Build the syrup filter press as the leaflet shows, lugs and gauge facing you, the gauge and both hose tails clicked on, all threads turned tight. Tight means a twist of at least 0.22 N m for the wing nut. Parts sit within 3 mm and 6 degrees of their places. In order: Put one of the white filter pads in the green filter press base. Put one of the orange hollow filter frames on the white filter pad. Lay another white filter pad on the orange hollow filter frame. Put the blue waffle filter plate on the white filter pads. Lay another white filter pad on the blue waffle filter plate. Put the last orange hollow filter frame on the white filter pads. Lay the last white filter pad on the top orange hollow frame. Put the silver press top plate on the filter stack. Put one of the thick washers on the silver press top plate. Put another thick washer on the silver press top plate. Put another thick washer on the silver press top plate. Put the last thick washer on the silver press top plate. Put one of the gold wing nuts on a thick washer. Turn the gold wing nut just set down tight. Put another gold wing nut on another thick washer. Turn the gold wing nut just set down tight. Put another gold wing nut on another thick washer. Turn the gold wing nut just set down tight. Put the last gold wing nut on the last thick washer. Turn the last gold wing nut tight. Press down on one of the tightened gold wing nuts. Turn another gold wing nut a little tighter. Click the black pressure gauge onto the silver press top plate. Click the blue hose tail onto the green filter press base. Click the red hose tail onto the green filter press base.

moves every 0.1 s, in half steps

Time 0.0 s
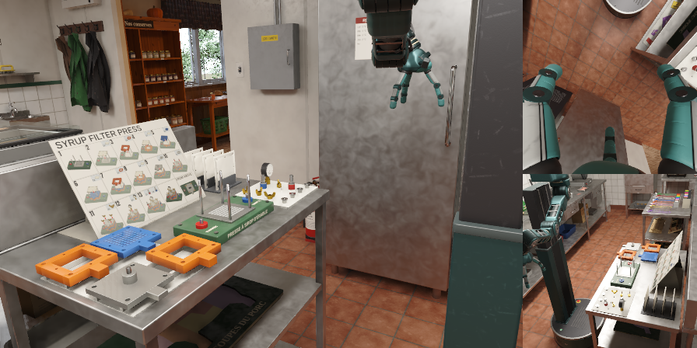C516 R614537575500600500413500550148t500416653i573542653m427542653e579497523

hold
B500500497
B500500491
B500500480
R502500499 B500500470
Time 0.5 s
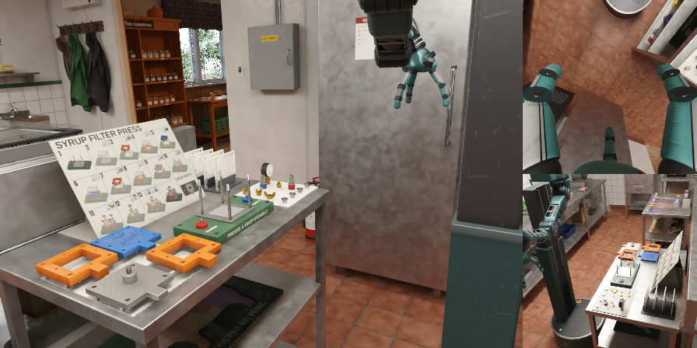C516 R619537574500600500415500553148t500416653i573542653m427542653e582497523

B500500460
B500500452
R502500499 B500500444
R502500499 B500500438
B500500431
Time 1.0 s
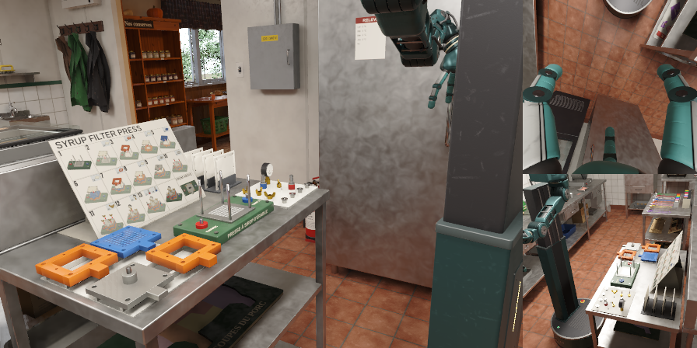C516 R645537562500600500427500568148t500416653i573542653m427542653e597497520

R501498499 B500500426
B500500421
R501500498 B500500418
B500500416
B500500416
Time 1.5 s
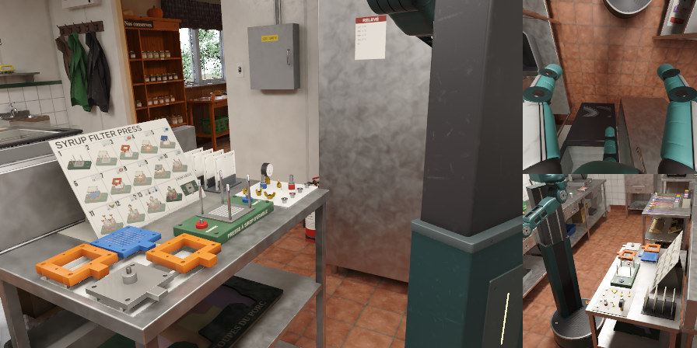C516 R679537535500600500450500587148t500416653i573542653m427542653e620497509

B500500417
B500500419
B500500422
B500500426
B500500431
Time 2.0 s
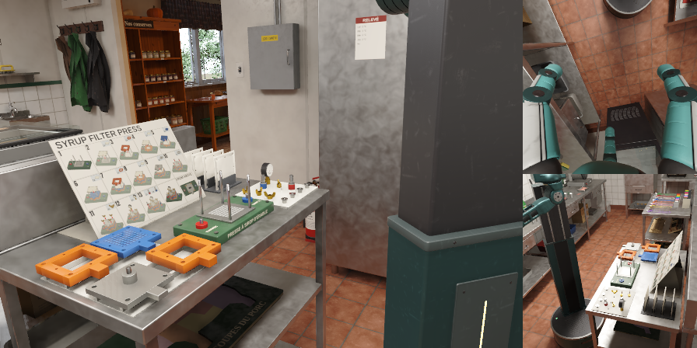C516 R702537501500600500477500597148t500416653i573542653m427542653e639497492

B500500438
B500500445
B500500453
R498498502 B500500462
B500500471
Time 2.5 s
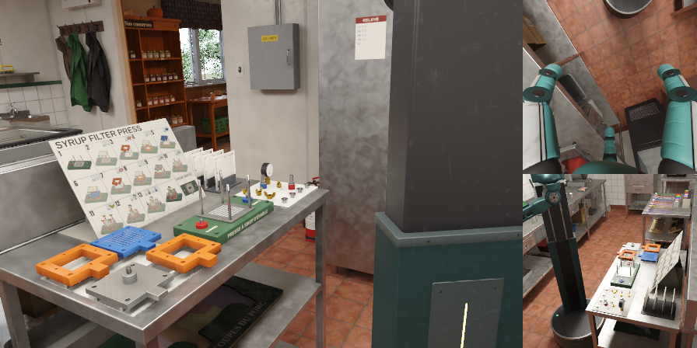C516 R712537477500600500495500600148t500416653i573542653m427542653e649497478

B500500481
R500500502 B500500490
R498500504 B506500498
B518500500
B534500501
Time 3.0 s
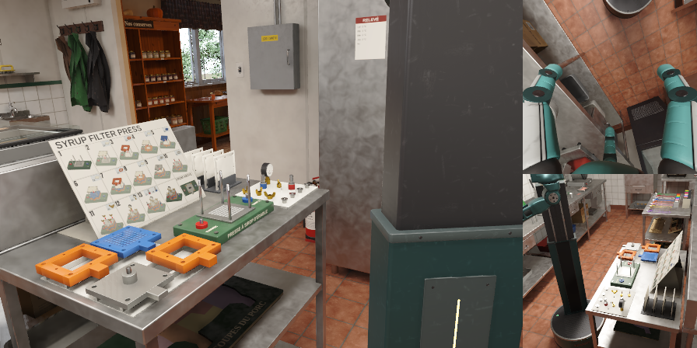C516 R712537476500600501497499600148t500416653i573542653m427542653e650497479

B547500500
R500502516 B555500500
B556500500
B550500500
B539500499
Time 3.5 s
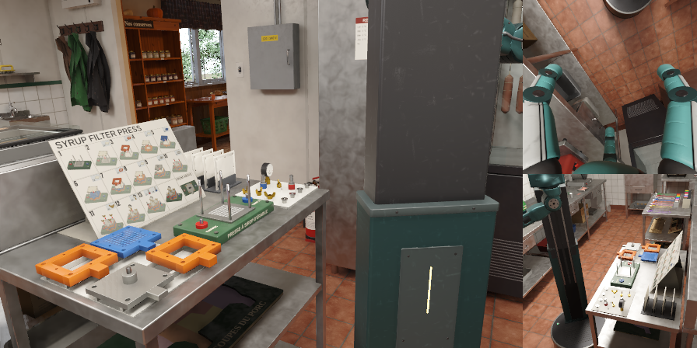C516 R712538507500600499497501600148t500416653i573542653m427542653e649497506

B523500499
B508500501
B500500507
B499500517
B500500528
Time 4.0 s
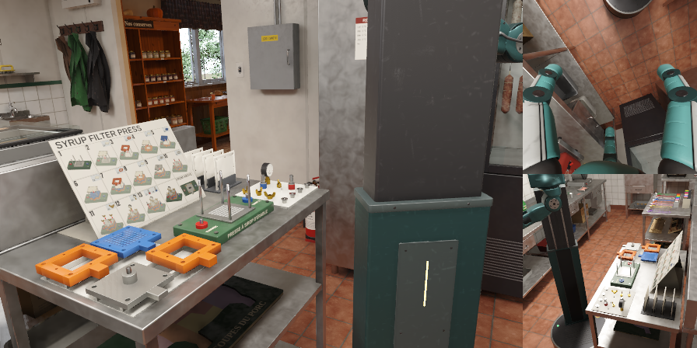C516 R711537512500600501494499600148t500416653i573542653m427542653e649497513

R498500510 B500500538
B500500547
B500500556
B500500562
B500500568
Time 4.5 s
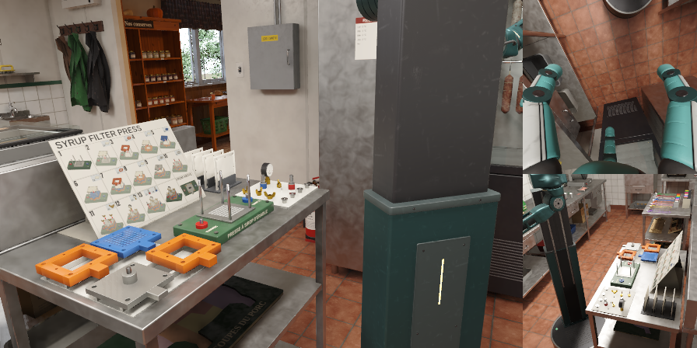C516 R700537539500600500475500597148t500416653i573542653m427542653e640497526

R498500500 B500500573
B500500578
B500500582
B500500584
B500500584
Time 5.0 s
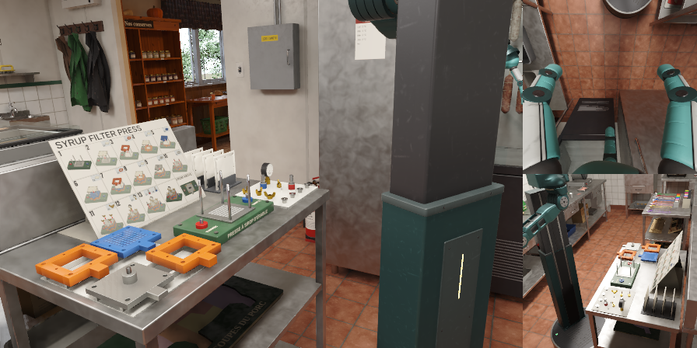C516 R675538574500600500448500585148t500416653i573542653m427542653e622497544

B500500582
B500500580
B500500576
B500500572
B500500566
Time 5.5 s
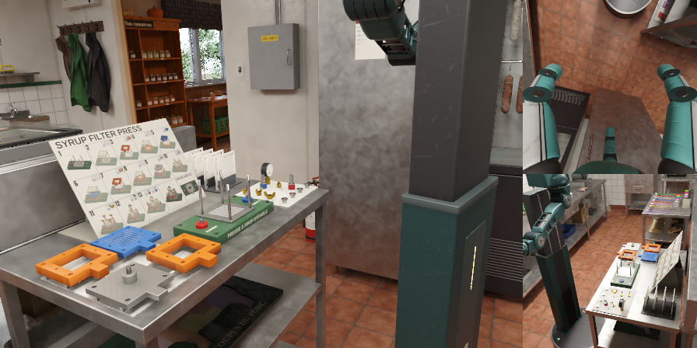C516 R642537599500600500426500568148t500416653i573542653m427542653e599497555

B500500559
R501498499 B500500551
B500500542
B500500533
R502500499 B500500523
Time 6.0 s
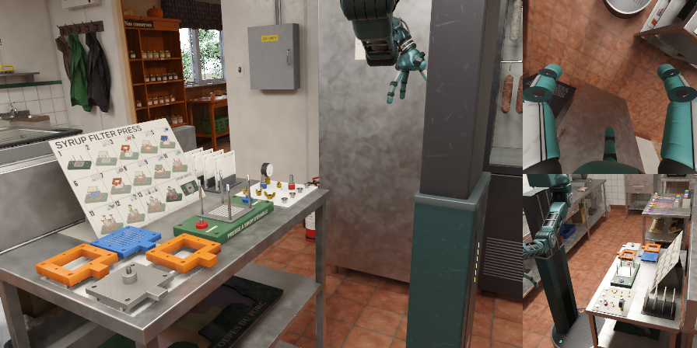C516 R621537608500600500416500555148t500416653i573542653m427542653e584497558

R503500498 B500500513
hold
hold
hold
R500500500
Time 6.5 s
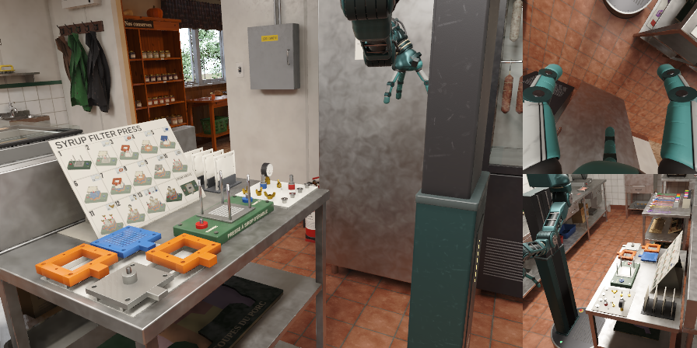C516 R619537609500600500416500554148t500416653i573542653m427542653e582497559

hold
hold
R486510507503498505500
R468522517508496512500
R441538531513492523500
R418548540519490531500
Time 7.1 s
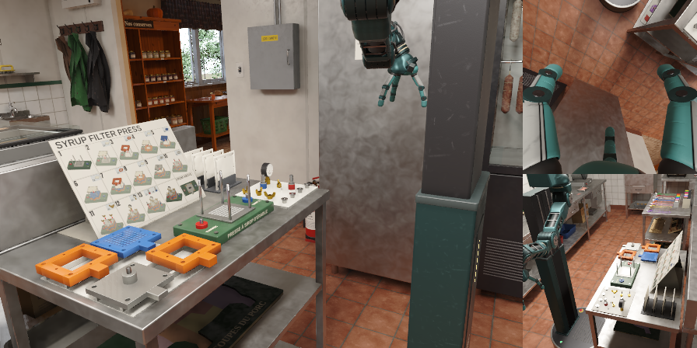C516 R613542613491599505414490551148t500416653i573542653m427542653e581499558

R398554539522492538500
R387552537522494543500
R380548530519498545500
R377542522516502547500
R374536512511506548500
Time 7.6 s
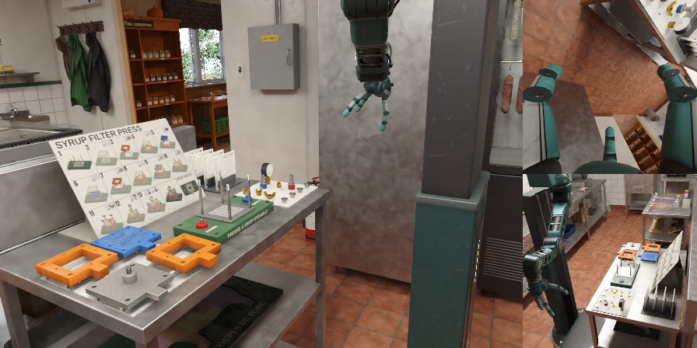C516 R582554622455587521424451543148t500416653i573542653m427542653e576509555

R370530505508506550500
R368526499505508550500
R366522493503508549500
R367518487498508550500
R367514483496510551500
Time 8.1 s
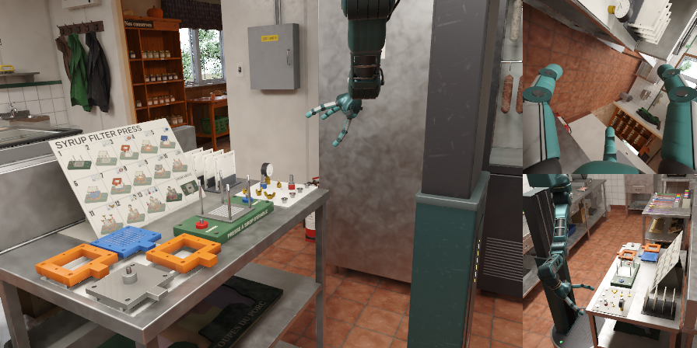C516 R546560622424559528456422545148t500416653i573542653m427542653e569520549

R367512480494510551500
R365512474491510550500
R366514469487512548500
R368516465483514549500
R369516459479514546500
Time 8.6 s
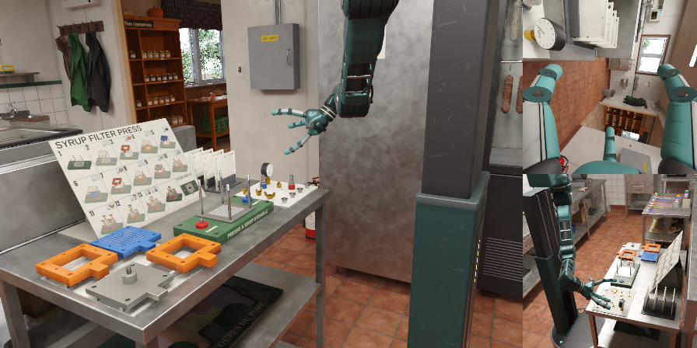C516 R511563615409525534498417555148t500416653i573542653m427542653e558532540

R370518456476516543500
R372522452474518540500
R374528448473518538500
R382532446474518533500
R395532446472516527500
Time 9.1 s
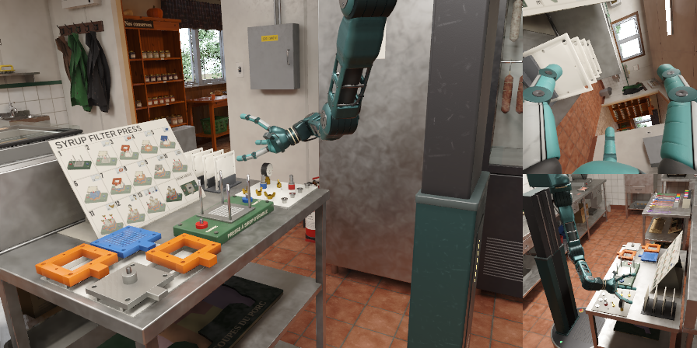C516 R478568603411501545534437570148t500416653i573542653m427542653e547542526

R423526459479512519500
R451520471486508512500
R477512484492504506500
hold
hold
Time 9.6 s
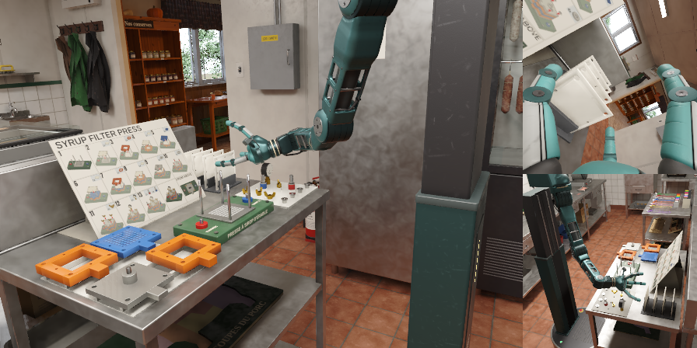C516 R466572597414498551545450574148t500416653i573542653m427542653e543544520

R500500500
Ri494497500
Ri485491503
Ri471483506
Ri471483503
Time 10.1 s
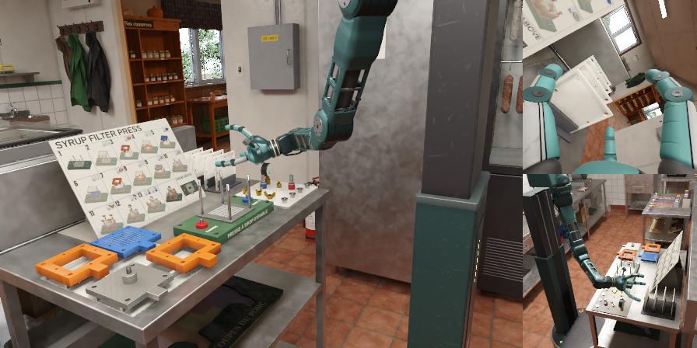C516 R466572597414498551545450574137t500416653i554531657m427542653e543544521

Ri471483500
Ri480489497
Ri485492496
hold
hold
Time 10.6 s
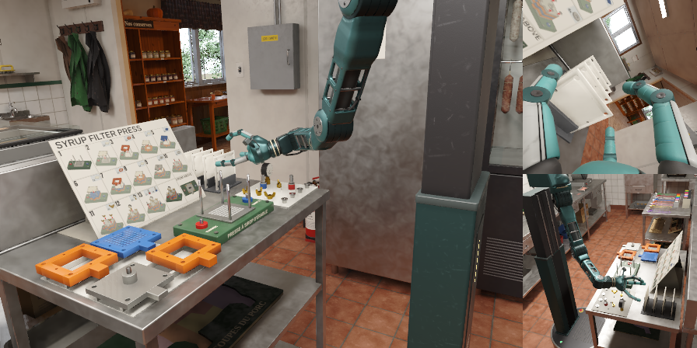C516 R466572597414498551545450574116t500416653i526515653m427542653e543544521

hold
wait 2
R500504500
R500514500e499516498
R500524500e501528497
R500526500e501530497
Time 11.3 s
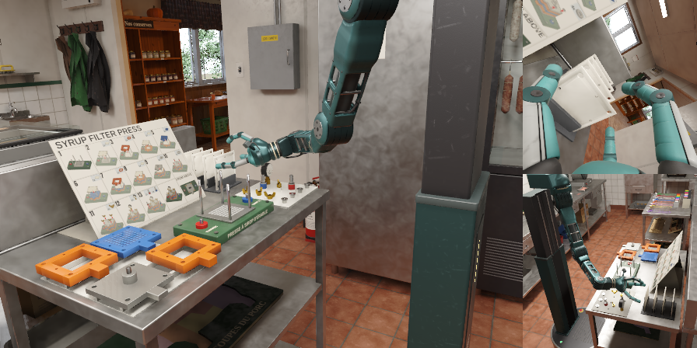C516 R466575597414499551545450574115t500416653i526515653m427542653e543547521

R498514501e499516498
R500504500e500504500
hold
hold
hold
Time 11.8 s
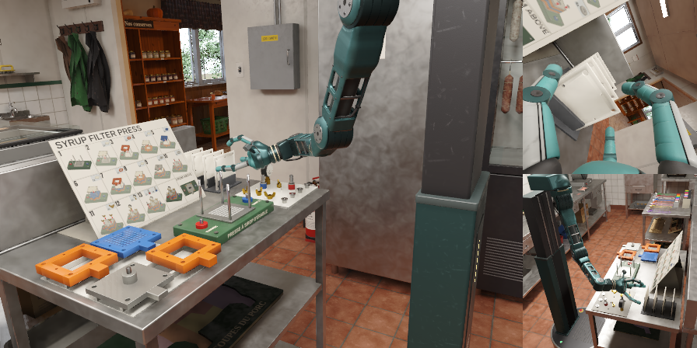C516 R466577597414498551545450574115t500416653i526515653m427542653e543549521

R495504503
R489508505
R482512510
R477516513
R480518514
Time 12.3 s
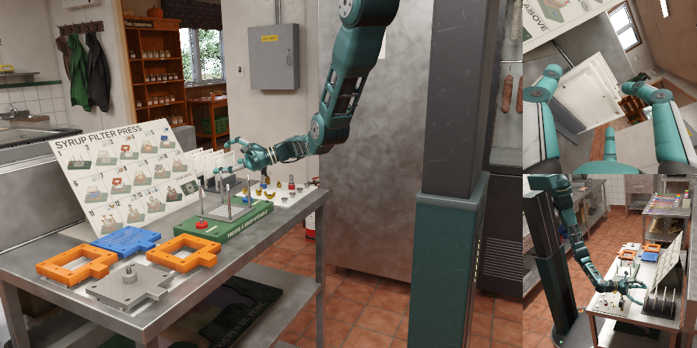C516 R463579599414498551545450574115t500416653i526515653m427542653e540546525

R485516510
R493512505
R497508499
R500504500
hold
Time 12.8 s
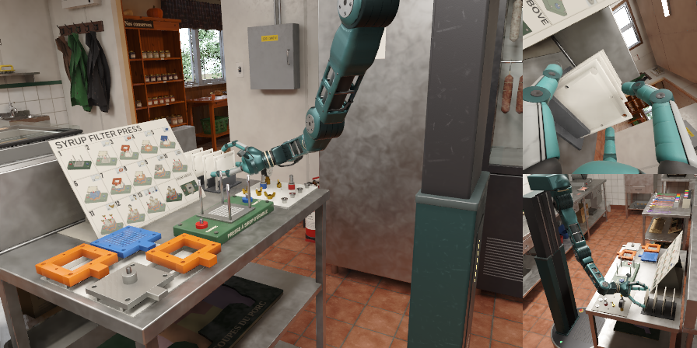C516 R461582600414498551545450574115t500416653i526515653m427542653e538543529

hold
Rt500506500i496498499m502499500
Rt500512500i494497499m504498500
Rt500512500m504498500
Rt500511500i496497500m504498500
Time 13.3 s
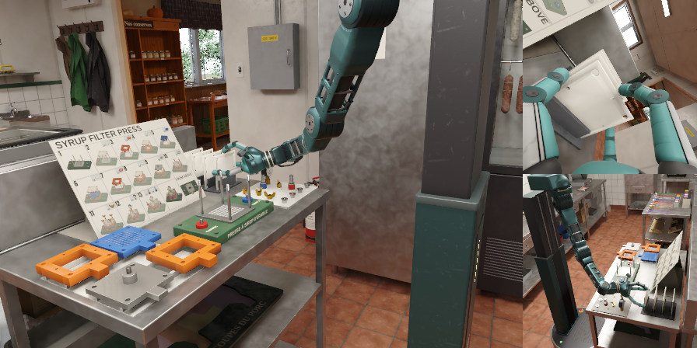C516 R461582600414498551545450574103t500426652i521512652m430541652e538543529

Rt500504500i496498500m499500500
Ri496498500
Rt500510500i497498498m506497502
Rt500518500i490494494m517490504
Rt500524500i482490490m528484505
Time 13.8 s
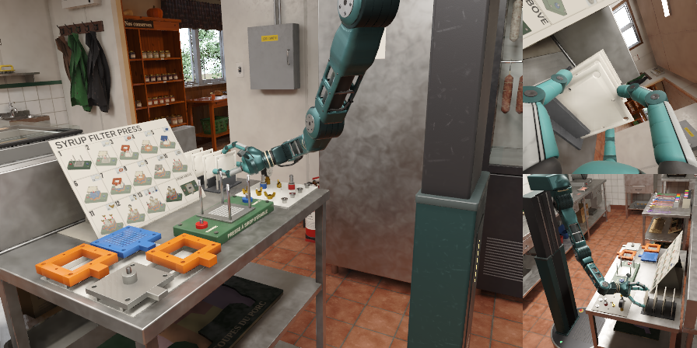C516 R461582600414498551545450574098t500431652i518510651m429541652e538543529

Rt500526500i480489488m531482504
Ri481489489
Ri482491490m529483504
Ri483491491m529483505
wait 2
R500498500i483492491e501496497
R500486500i483492491e501484497
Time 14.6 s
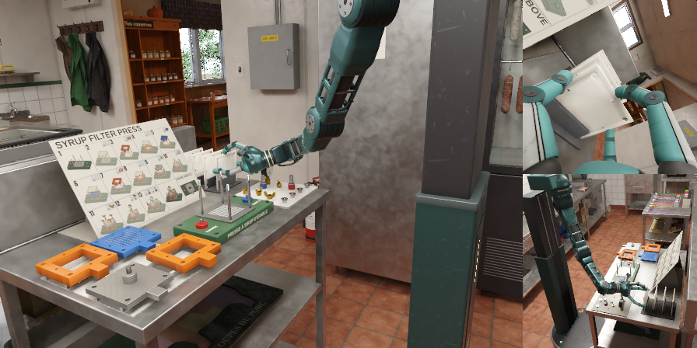C516 R461582600414499551545450574095t500432652i515509650m429541652e538543529

R500468500i483492491e501470497
R500458500500500500500i487495493e501460497
R502460499i490497495m529482505e500458500
R502476499i490497495m528482505e499472503
Ri490498496m528482505e499488503
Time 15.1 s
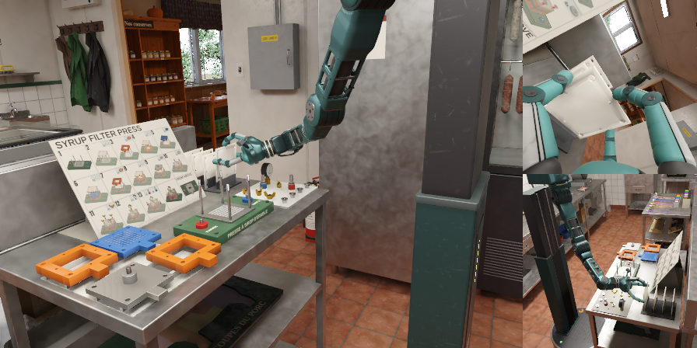C516 R461574600414499551545450574093t500432652i511507649m429541652e538535529

R498502501t499524500i490498496m528481505
Rt499524500i490498496m527481505
Rt499524500i490498495m527481505
Rt499524500i490498495m527481505
R501494494502498499500t499524500i490499495m527480505
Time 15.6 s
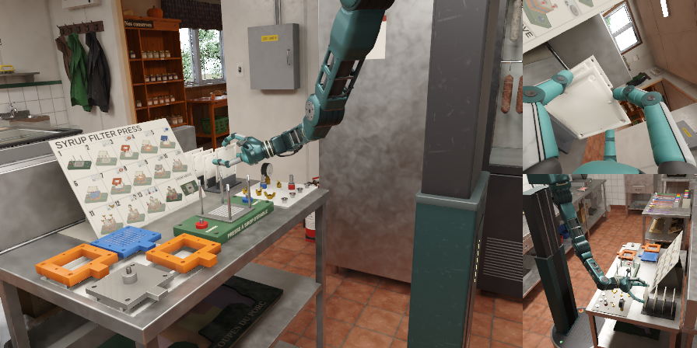C516 R461574600414499551545450574093t500432652i512507649m429541652e538535529

R500488490506494498500t499524500i490499496m526480505
R503480476519484492500t499524500i491499496m526480505
R508474458533470484500t499524500i491500496m526480504
R514474439545458476500t499524500i491500497m526480505
R516478428553450471500t499524500i492501497m526480505
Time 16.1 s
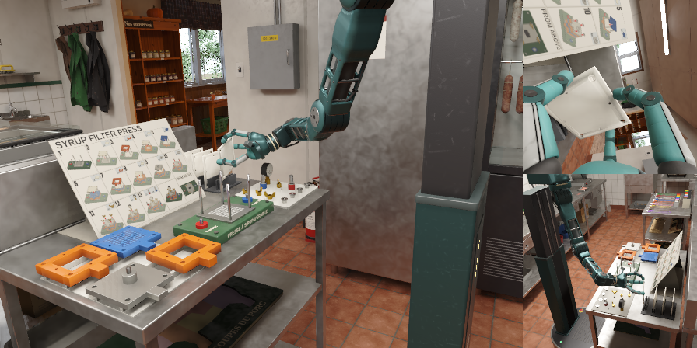C516 R462568589404501528519427565093t500432652i512507650m428541651e541538524

R515486424556448468500t499524500i492501497m526480505
R512488426559448469500t499524500i492501497m525480505
R510490427559446469500t499524500i492501497m525479505
R509490428559446469500t499523500i492502497m525479505
R510490427559446469500t499523500i492502498m525479505
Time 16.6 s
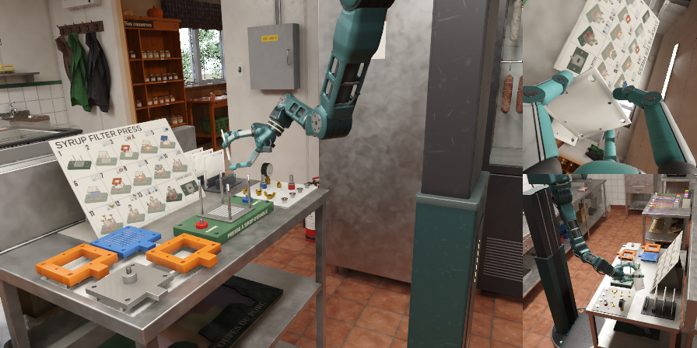C516 R466566568404526487472405515093t500432652i512507650m428541651e541541518

R512490426559446469500t499523500i492502498m525479505
R511492424557446470500t499523500i492503498m524479505
R510494423557444470500t499523501i492503498m524479505
R510496423558444467500t499523501i492503498m524479505
R510494423559446469500t499523501i492503498m524478505
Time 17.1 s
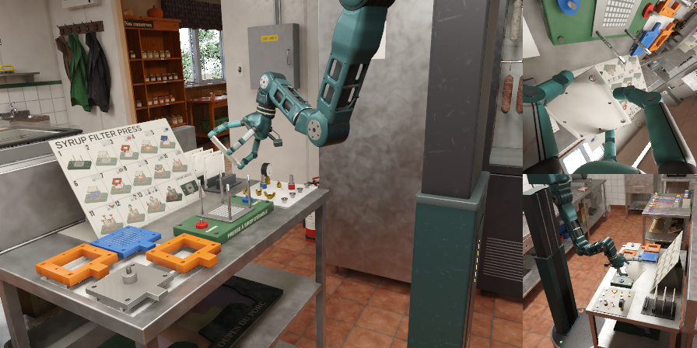C516 R469566548430564469456426449093t500432652i512507650m428541651e537544509

R510494423559446469500t499523500i492504498m524478505
R511494422558448467500t499523500i492504497m523478505
R513498418554446465500t499523500i492504497m523478505
R514506412550446460500t499523500i492504498m523478505
R517518413546448458500t499523500i492504498m523478505
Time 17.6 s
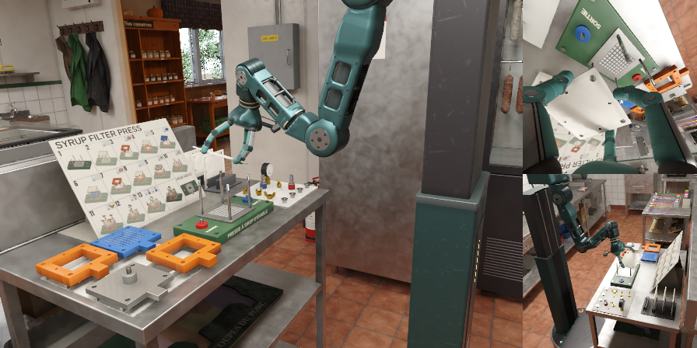C516 R474566526469594483477476406093t500433652i512507650m428541651e535547495

R520528413540450455500t499523500i492504498m523477505
R519530426529458461500t499523500i492504498m523477505
R515526448518470470500t499523500i492504498m523477505
R511518470510484483500t499523500i492504498m523477505
Rt499523500i492504498m522477505
